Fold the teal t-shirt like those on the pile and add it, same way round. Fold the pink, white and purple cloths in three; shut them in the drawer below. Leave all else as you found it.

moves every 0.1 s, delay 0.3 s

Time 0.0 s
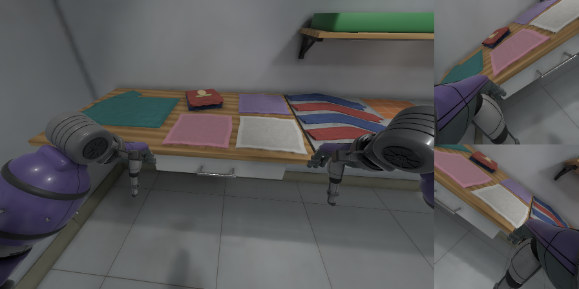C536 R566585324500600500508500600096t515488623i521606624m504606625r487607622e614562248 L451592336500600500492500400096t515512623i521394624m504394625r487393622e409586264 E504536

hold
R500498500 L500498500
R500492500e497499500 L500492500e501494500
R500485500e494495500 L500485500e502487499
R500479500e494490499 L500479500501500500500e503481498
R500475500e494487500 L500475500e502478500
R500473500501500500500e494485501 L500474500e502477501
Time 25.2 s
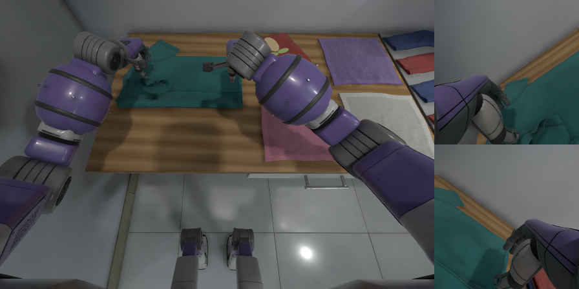C565 R514606359500598521502479598047t515515624i521578625m504578625r487578622e572579279 L442611367500597523498523403047t515484625i521422626m504422626r488421622e416585263 E500566

L500511499
L500511500
L501508501
L500507501
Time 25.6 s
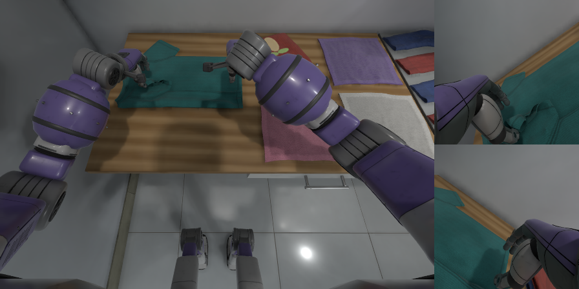C565 R514606359500598521502479598047t515515624i521578625m504578625r487578622e572579279 L441615363500597524498524403047t515484625i521422626m504422626r488421622e414587258 E500566

L500504506
L500501512
L501499517
L501500518
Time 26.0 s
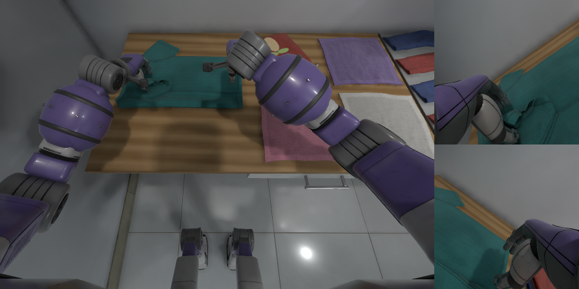C565 R514606359500598521502479598047t515515624i521578625m504578625r487578622e572579279 L441619363500597524498524403047t515484625i521422626m504422626r488421622e415587258 E500566

L500500519
L500500520
L500500520
L501500520
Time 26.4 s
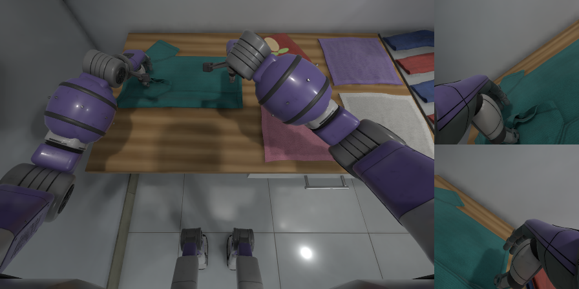C565 R514606359500598521502479598047t515515624i521578625m504578625r487578622e572579279 L441620369500597524498524403047t515484625i521422626m504422626r488421622e418586263 E500566

L501500519
L500500518
L500500516
L500499513
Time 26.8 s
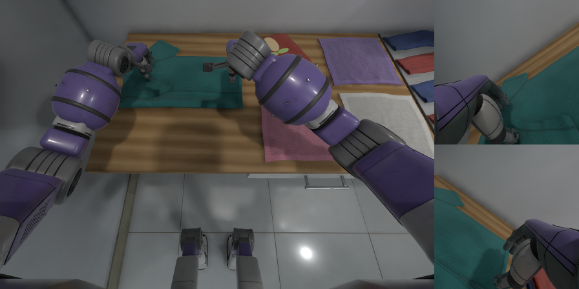C565 R514606359500598521502479598047t515515624i521578625m504578625r487578622e572579279 L441620377500597524498524403047t515484625i521422626m504422626r488421622e422584270 E500566

L500498511
L500497509
L500491508
L499484507
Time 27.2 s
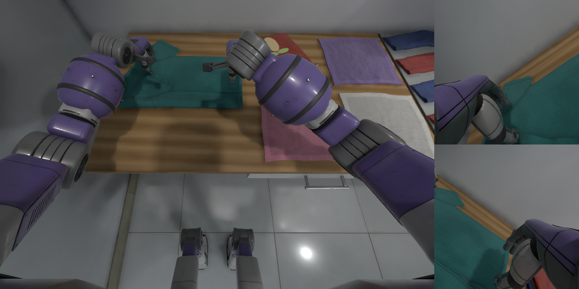C565 R514606359500598521502479598047t515515624i521578625m504578625r487578622e572579279 L441620384500597524498524403047t515484625i521422626m504422626r488421622e425580276 E500566

L499478506
L499477504
L500477503
L500481501
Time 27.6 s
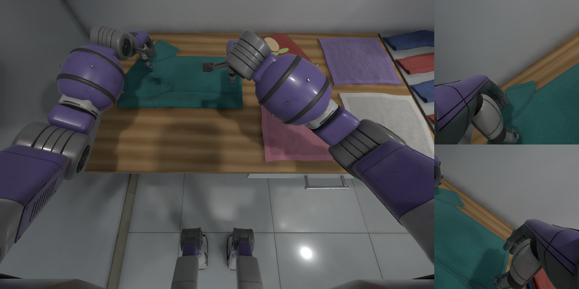C565 R514606359500598521502479598047t515515624i521578625m504578625r487578622e572579279 L441616388500597524498524403047t515484625i521422626m504422626r488421622e426578279 E500566

L500489501
hold
hold
hold
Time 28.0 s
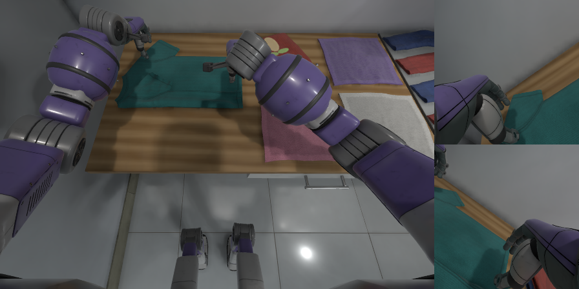C565 R514606359500598521502479598047t515515624i521578625m504578625r487578622e572579279 L441607389500597524498524403047t515484625i521422626m504422626r488421622e425575281 E500566

B501500500
B510500500
B525500500
B540500501
B550500501
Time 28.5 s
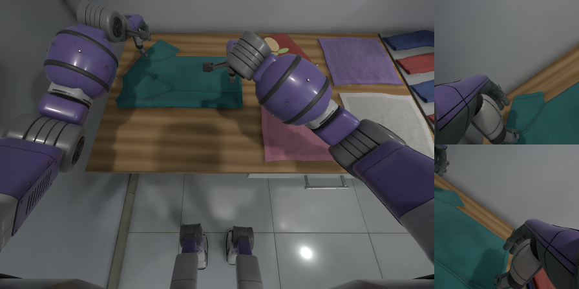C565 R514606359500598521502479598047t515515624i521578625m504578625r487578622e572579279 L441606389500597524498524403047t515484625i521422626m504422626r488421622e425575282 E500566

B552500501
B545500500
B531500500
B514500500
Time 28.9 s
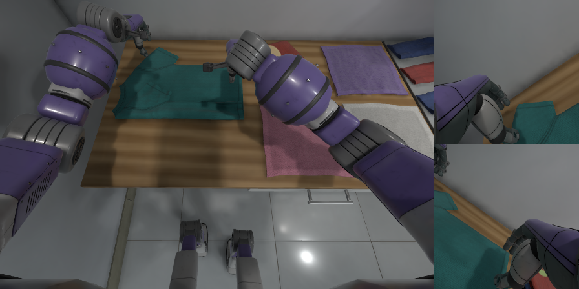C565 R514606359500598521502479598047t515515624i521578625m504578625r487578622e572579279 L441606389500597524498524403047t515484625i521422626m504422626r488421622e425575282 E500566

hold
hold
hold
L500501501
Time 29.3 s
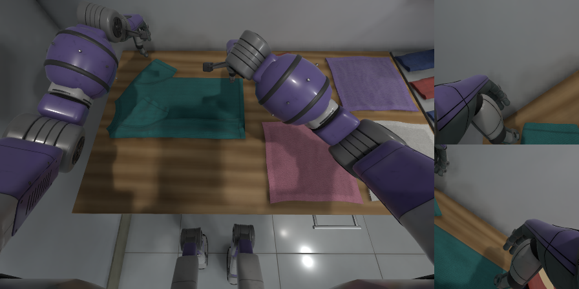C566 R514606359500598521502479598047t515515624i521578625m504578625r487578622e572579278 L441606389500597523498523403047t515484625i521422626m504422626r488421622e425575281 E500566

hold
hold
hold
R500503502499500500500 L501503500499500500500i500501500
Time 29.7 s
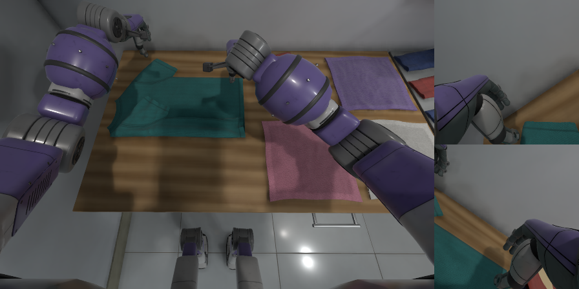C565 R514606359500598521502479598047t515515624i521578625m504578625r487578622e572579279 L441606389500597524498524403047t515484625i521422626m504422626r488421622e425575282 E500566

R501506503497500500500t500502500i500499500m500499500r500499500 L502506500497500500500r500501500
R501508504496500500500t500501500 L504509500495500500500
R502509505496500500500 L504510500495500500500t500499500i500501500m500501500
R502511506496500500500 L504511500495500500500r500501500
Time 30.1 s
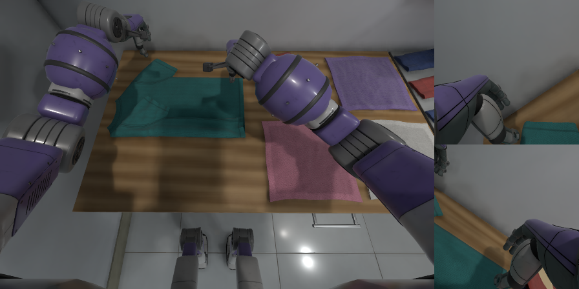C565 R514606359500598521502479598047t515515624i521578625m504578625r487578622e572579279 L441606389500597524498524403047t515484625i521422626m504422626r488421622e425575282 E500566

R501512506495500500500t500501500 L503511500494500500500r500501500
R501512506495500500500m500499500 L504512501494500500500i500501500
R502512506495501500500r500499500 L504513501494500500500t500499500m500501500r500501500
R502512506495501500500t500505500i500497500m500498500 L504512500494500500500
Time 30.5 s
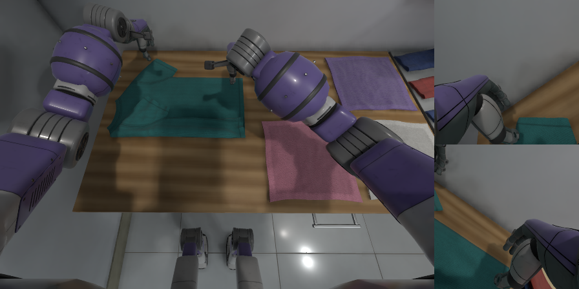C565 R515610361500599515502485599046t515516624i521577625m504577625r487578622e570579280 L443610389500599517498517401046t515484625i521423626m504423626r488422622e427574284 E500566

R501511505495500500500t500501500i500498500r500499500 L504511499495500500500i500501500r500501500
R501509505496500500500t500504500i500497500m500498500 L503508500496500500500t500499500m500501500r500501500
R501507504497500500500t500499500i500501500m500500499 L503507500496500500500
R501504502i500501500m500501500 L502504500
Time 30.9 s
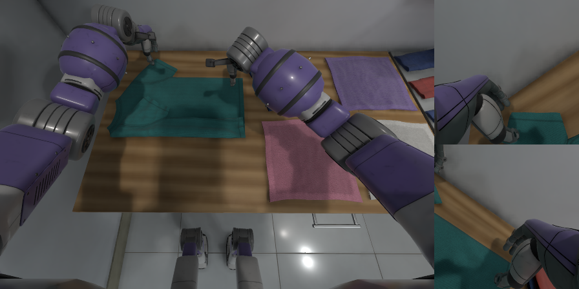C565 R515616363500600507502493600043t515518624i521576625m504576625r487577622e567578282 L444616389500600508498508400044t515483625i521424626m504424626r488423622e431572287 E500566

Rm500501500
hold
hold
R500502500 L500502500
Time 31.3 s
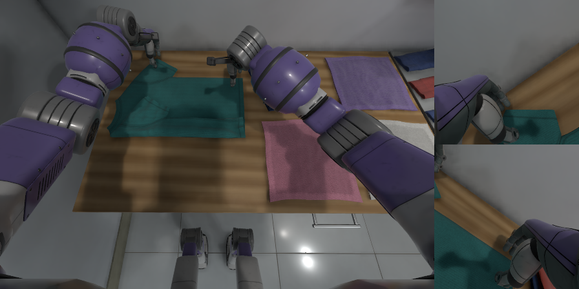C565 R516619365500600503502497600041t515519624i521575625m504575625r487577622e566577283 L445618388500600503498503400043t515482625i521424626m504424626r488424622e433570289 E500566

R500504499 L500504500
R500506498 L500506499
R500507498 L500507498
R500507499 L500507498
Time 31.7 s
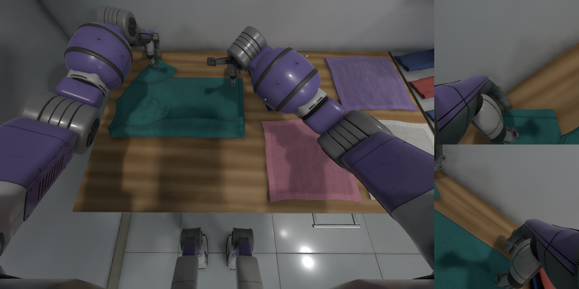C565 R516619365500600503502497600042t515519624i521575625m504576625r487577622e566577283 L445619388500600503498503400043t515482625i521424626m504425626r488424622e433570289 E500566

R500507499 L500507498
R500506499 L500506498
R500506498 L500505499
L500503500
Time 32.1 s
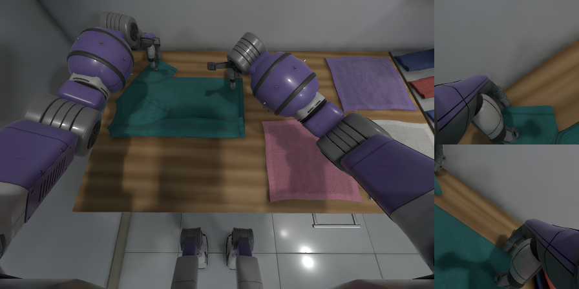C565 R516622364500600503502497600042t515519624i521575625m504576625r487577622e566579282 L445622388500600503498503400043t515482625i521424626m504425626r488424622e433571288 E500566

hold
R500502500
Rt500498500
Rt500501500i500498500m500498500r500497500 Lt500497500i500502500m500502500r500502500
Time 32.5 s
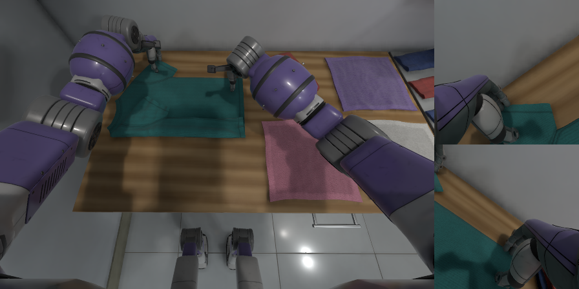C565 R516623364500600503502497600041t515519624i521575625m504576625r487577622e566579281 L445623387500600503498503400043t515482625i521424626m504425626r488424622e434572288 E500566

R500502499t500506500i500497500r500494500 L500502499t500493499i500504499m500503499r500507500
R500502498t501514498i500492499m500497499 L500502498t501485497i500508498m500505498
R500502498t502524494i499487497m500494498r500496500 L499502497t502476494i500513497m500508498r500505500
R500502498t503528491i499484496m500491498r500496500 Lt502474492i500515497m500508498r500503500
R500501498t502518494m500492499r500495500 L499501498i499512498m500508499r500504500
R500500498t501506498i500494499m500494499r500495500 L500500498t501493498r500505500
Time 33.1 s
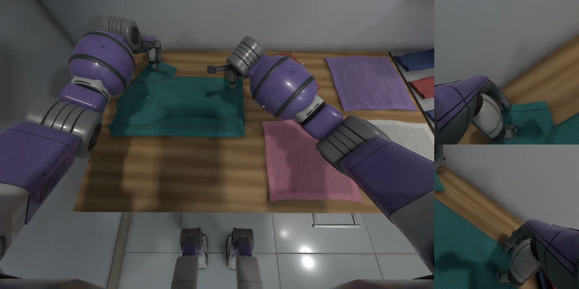C565 R515623363500600503502497600028t515528623i521569625m504573624r487571622e566579281 L445623387500600503498503400027t516472623i521431624m504429624r488430622e434572288 E500566

R500500498t500498502i500497500m500497501r500495500 L500500497t500501501i500503500r500506500
R500501498t499496503r500495500 Lt500503503i500502501m500502501r500506500
R501501497t499495503i500499501 L500501498t499506503i500500501m500501501
R501501497t499495502r500496500 L500501498r500503500
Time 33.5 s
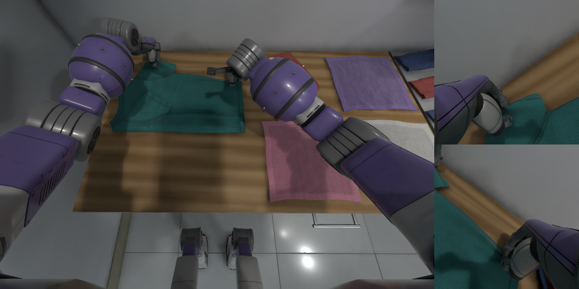C565 R515624362500600503502497600001t517546618i520560623m504564623r487565622e566580280 L445624386500600503498503400001t516455619i520441623m504438623r488435622e433573287 E500566

R500501498t499495502i501501501 L500501497t499505502m500501501r500503500
R500502498t499497501i501500500m500499500 L500501497t500503501
R500502497t500503499i500497499m500498500r500499500 L500501498t500501501i500501500
R500501497t501506498i500495499m500497500 L500501498t500498500i500502500m500502500r500501500
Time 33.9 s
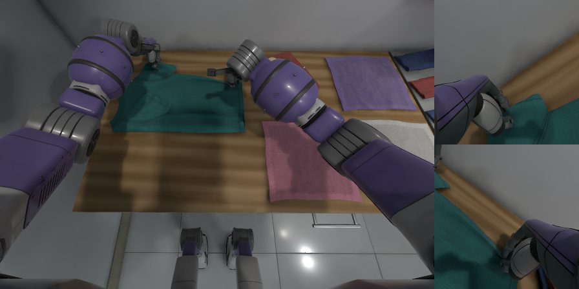C565 R515624361500600503502497600005t516541621i520560624m504563624r487560622e567580280 L445624385500600503498503400005t516460621i520441624m504439624r488441622e432574286 E500566

R500501498t502514495i499491497m500495499r500499500 L500501497t501491497i500506498m500504499r500501500
R500501498t502518492i499488496m500493498 Lt502484494i500510497m500506498r500502500
R500501498t502519491i499488495m500493497r500498500 L500501498t502482492i500512496m500507498
R501501498i500487495 L500501498t502481491i499513495r500502500
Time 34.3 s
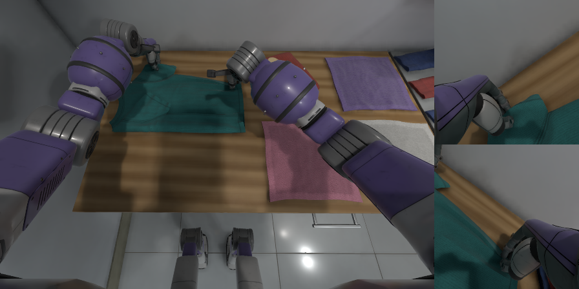C565 R515624360500600503502497600001t516543621i521557624m504561624r487559622e567581279 L445623384500600503498503400003t516460622i520443624m504441625r488443622e431574285 E500566

R501501497i500486495m501494498r500498500 L500501498t503480490i499514494m500506497r500502500
R500502497t502517492r500498500 L500501498i499515494m501506498r500502500
R500502498i499485494 L499501498t503480490
R500502498i499484494m500494498r500498500 L499500498t503479490i499516494r500501500
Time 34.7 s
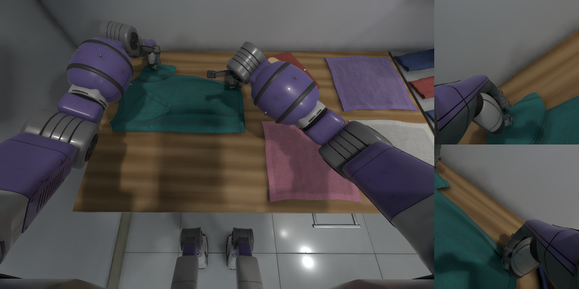C565 R516624359500600503502497600000t516548619i521558624m504558623r487557622e567581279 L445624383500600503498503400000t515456621i520443624m504445624r488445622e431575284 E500566

R500502498t502516492 L500501498r500501500
Rm500493498r500498500 Li499517493m500506497
Rt502517491i497483493 Lt503478489m500507497r500502500
hold
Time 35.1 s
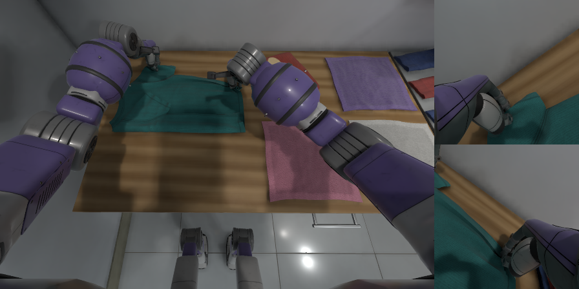C565 R516624359500600503502497600000t517549620i522558625m504556624r487555622e568581278 L445624382500600503498503400000t516456621i521443625m505445624r488447622e430576283 E500566

Rm500494497r500499500
Rt503518491
hold
Ri500482493
hold
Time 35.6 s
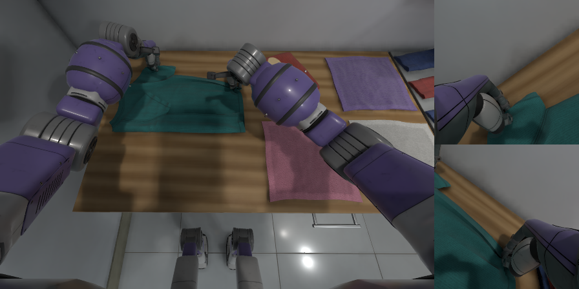C565 R515623358500600503502497600000t515549620i520558625m504555624r487552622e568581278 L445624382500600503498503400000t515456621i520443625m504445624r488449622e430576283 E500566

Rm501493497r500499500e502498502 L500500500
R500501499501500500500t502519490i498482492 L500497498501500500500
R500499498502500500500 L500492496502500500500
R499498498502500500500 L500488495503500500500
R500497498503500500500 L500486494503500500500
R500496498503500500500r500499500 L499487492503500500500
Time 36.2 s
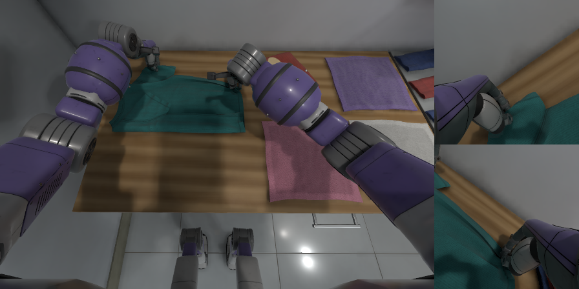C565 R515623358500600504502496600000t517549621i522557626m504554624r487552622e569581278 L445623381500600504498504400000t515456621i520443625m504446624r488449622e430576282 E500566

R500495497504500500500 L500485491504500500500
R500495497504500500500i497481492 L500486489504500500500
R500495497504500500500 L500485488504500500500
R500495497504500500500i499481492 L500486487504500500500
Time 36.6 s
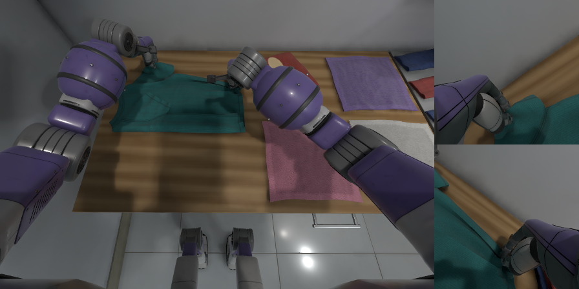C565 R515622357500600508502492600000t517549621i522557626m504553624r487551622e570582277 L445617378500600508498508400000t515456621i520443625m504446624r488449622e426579279 E500566

R500496497505500500500m501493497 L499486485504500500500
R500496496505500500500 L500486484505501500500
R500496496505500500500 L499485482505500500500
R499496496505500500500 L500486480505500500500
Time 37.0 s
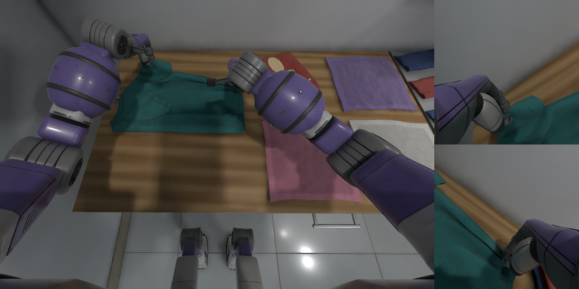C565 R515620356500599514502486599000t514549621i519557626m504554624r487551622e572583275 L445611373500599515498515401000t515456621i520443625m504446624r488449622e422581273 E500566

R499496496505500500500 L500486478505500499500e485503480
R500497496505500500500 L500489477505500499500
R500498496505500499500t504519490 L499492476505500500500
R500500497506500500500 L500497476505500500500
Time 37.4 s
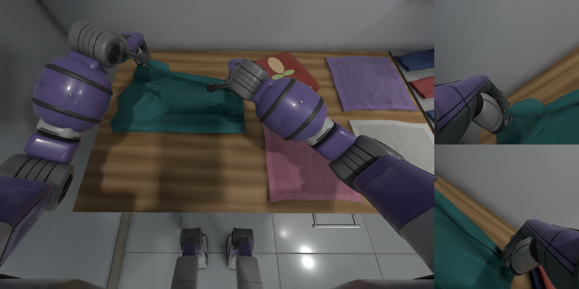C565 R515618355500598522503478598000t515549621i520557626m504554624r487551622e573584273 L445605366500598522498522403000t515456621i520443625m504446624r488449622e417584266 E500566

R500500497506500500500 L500500477505500500500
R501501497505500500500 L500506476505500500500
R500500497505500500500 L499509475505500500500
R500502498505500500500 L499512475505500500500
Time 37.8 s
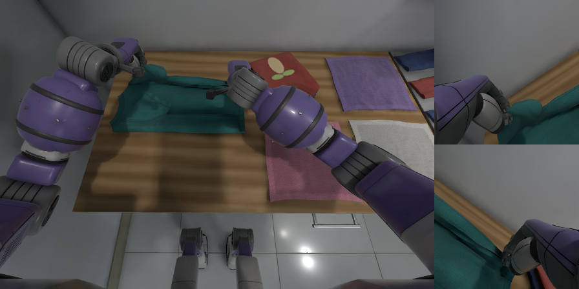C565 R515617354501596529502471596000t515549621i520557626m504554624r487551622e574585270 L445602356501595530498530405000t515456621i520443625m504446624r488449622e412586256 E500566

R500502498505500500500 L500512477504500500500
R500502499505500500500 L500513479504500500500
R500502499505500500500 L500512482505500500500
R500503499505500500500 L500513484505500500500
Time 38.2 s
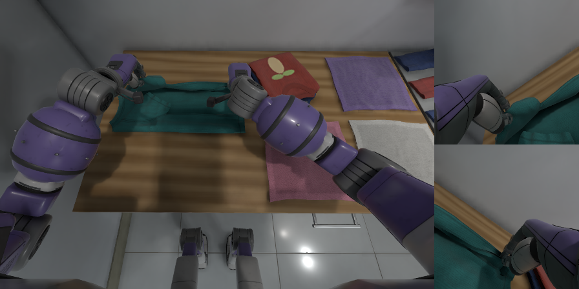C565 R515617353501593536502464593000t515549621i520557626m504554625r487551622e575587267 L444605346501593537498537407000t515456621i520443625m504446624r488449622e410589243 E500566

R500503499504500499500 L500513486504500500500
R500504499504500499500 L500513488504500500500
R500504499504500500500 L500513489504500500500
R500504499504500500500 L500513490503500500500
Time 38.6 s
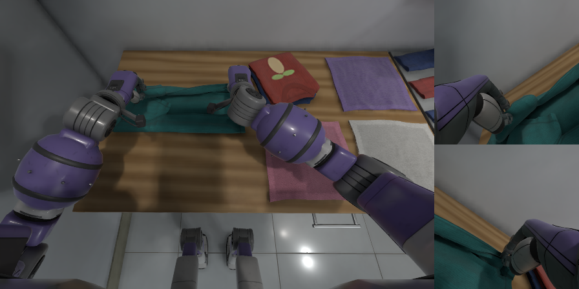C565 R515618353501590543502457590000t515549621i520557626m504554625r487551622e576589265 L444610339501590543498543410000t515456621i520443625m504446624r488449622e410591231 E500566

R500504500503500500500e502500499 L500513492503500500500
R500504500503500500500 L500512493503500500500
R500503500503500500500 L500510495502500500500
L500506497501500500500
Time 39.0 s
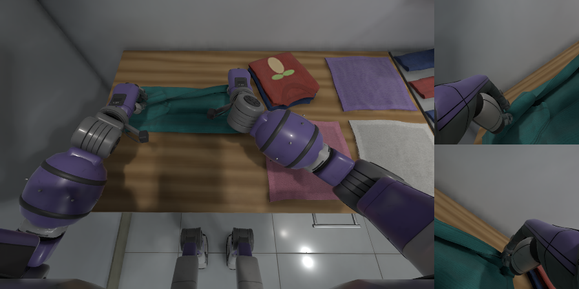C565 R515620353502588548502452588000t515549621i520557626m504554625r487551622e575590263 L444616335501588547498547412000t515456621i520443625m504446624r488449622e412592223 E500566

R500501500
hold
hold
hold
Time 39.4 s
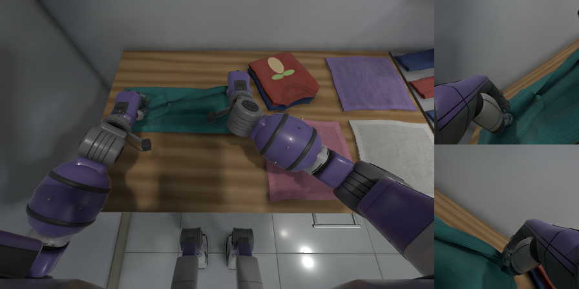C565 R515621353501586550502450586000t515550620i520557626m504554625r487551622e576590262 L444619333501587550498550413000t515456621i520443625m504446624r488449622e415593218 E500566

R500500500496500500500t503515492i500482493m500493497 L500499500497500500500t503480491i500516494m500506497r500499500
R500499500493500500500t502504498i500490496m500497498r500503500 L500498500493500500500t501492497i500509497m500502499r500496500
R500498500490500500500t501489503i501500499m500504500r500507500 L500498499490500500500t500505502i500501500m500497501r500492500
R500498499489500500500t500486504i500502500m500503501 L500499499489500500500t499510503i499498500m500495501r500493500
R500497499487500500500t501481504i500506500m500509501r500508500 L500498499487500500500t499514503i499494500m500492501r500492500
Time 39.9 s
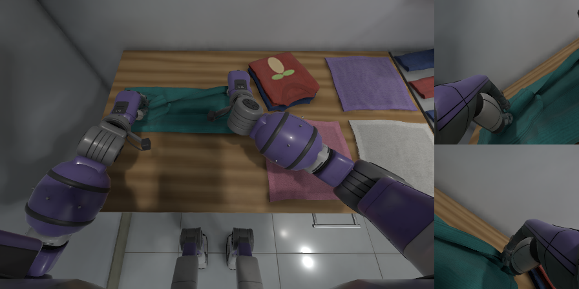C565 R515621353501588547502453588000t515551620i521555626m504554625r487551622e576590263 L444619333501588547498547412000t516456622i522443625m504446624r488448622e414593219 E500566

R500497500486500501500t500491502i500503500m500504500r500504500 L499498499486500500500t499508501i500497500m500497500r500498500
R500497500485500501500t500492501i500507500m500507500r500507500 L499498499485500500500t500507500i500494500m500495500r500494500
R500498500484500500500t500498500i500503500m500502500r500503500 L500498499484500500500t500502500i500498500m500499500r500498500
R500498500484500500500t500494500i500507500m500506500r500507500 L500498499484500500500t500505500i500494500m500494500r500494500
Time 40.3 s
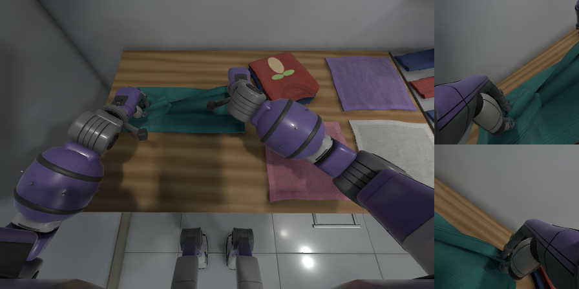C565 R515620352501595532502468595010t515534624i521559625m504560625r487559622e575588266 L444618332500595532498532405013t515467625i521439625m504439625r488439622e409591226 E500566

R500498500484500500500t500498500i500502500m500501500r500502500e495489517 L500498499484500500500t500502500i500498500m500497500r500498500
R500498499485500500500t500493500i500506500m500506500r500506500 L500498499485500500500t500506500i500494500m500494500r500494500
R500498499485500500500t500497500i500502500m500502500r500502500 L500498499485500500500t500502500i500498500m500498500r500498500
R500498500487500500500t500493500i500506500m500506500r500506500 L500499499487500500500t500506500i500494500m500494500r500494500
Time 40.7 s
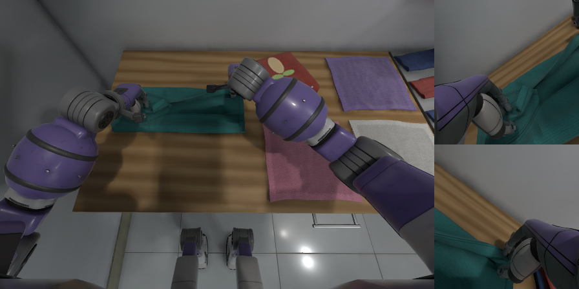C565 R515619351500599510502490599021t515529624i521565625m504565625r487566622e573584272 L444618330500599510498510401022t515472624i521434625m504435625r488434622e407588236 E500566

R500498500488500500500t500498500i500502500m500502500r500502500 L501499499488500500500t500502500i500498500m500498500r500498500
R500498500489500500500t500494500i500506500m500506500r500506500 L500499499489500500500t500506500i500494500m500494500r500494500
R500499500491500500500 L500499499491500500500
hold
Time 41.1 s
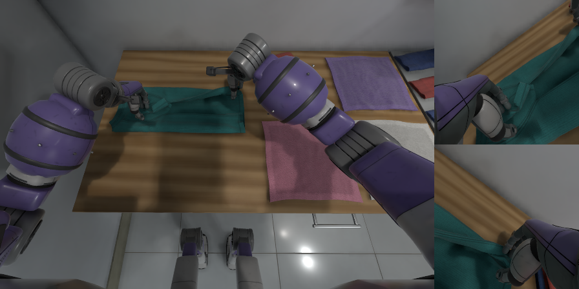C565 R515619350500599490502510599032t515523624i521570625m504570625r487571622e570580278 L444617329500599490498490401032t515476624i521429625m504429625r488429622e407586246 E500566

L500500500
R500500500500500500500
hold
hold
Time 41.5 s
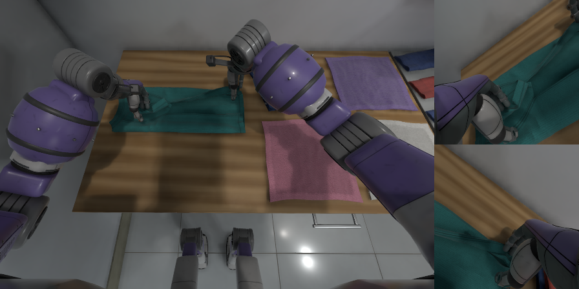C565 R515618349500598479502521598041t515519624i521575625m504575625r487576622e567578282 L444617328500598480498480402041t514481624i521425625m504425625r488424622e408585251 E500566

R500501500 L500501501
R501502501 L501501501
L502502501
R500502501 L502502501
L501502501
R500502500 L501501500
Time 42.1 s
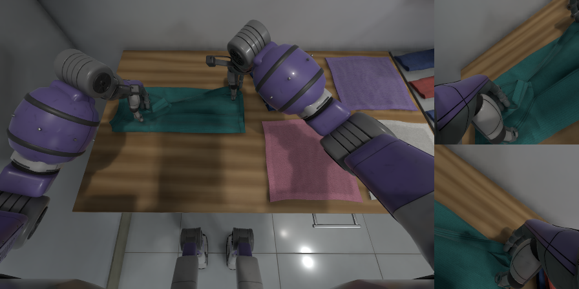C565 R515619349500598479502521598041t515519624i521575625m504575625r487576622e567578282 L444617329500598480498480402041t514481624i521425625m504425625r488424622e408586251 E500566

R500501498 L501501498
R500501496 L501501496
R500500493 L501501494
R500501491 L501500492
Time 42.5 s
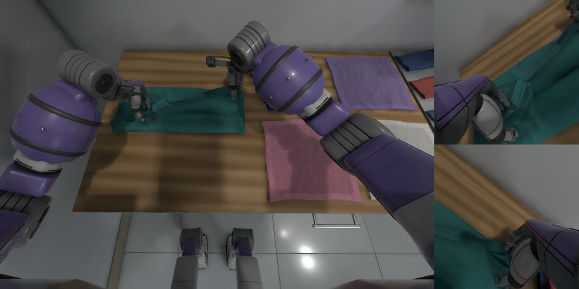C565 R515619349500598479502521598041t515519624i521575625m504575625r487576622e567578282 L445618329500598480498480402041t514481624i521425625m504425625r488424622e409586252 E500566

R500501489 L501500490e494497494
R500501487 L500501488499500500500e494497493
R499500486 L500501487
R499500485 L501501486
